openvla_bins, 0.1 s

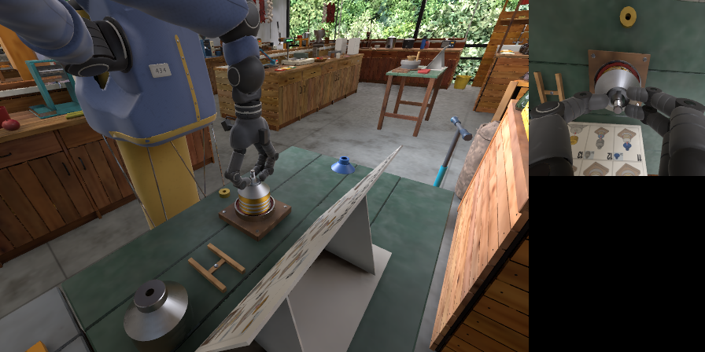R -31 14 626, 3 85 52, 63 -42 65, 24, tips 0 -23 158, 15 23 159, -15 23 160. Base. Camera 452, -3 -85 -52

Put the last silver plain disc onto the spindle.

128 129 129 128 128 128 16 128 128 128 128 128 128 128 128 128 128 128 128
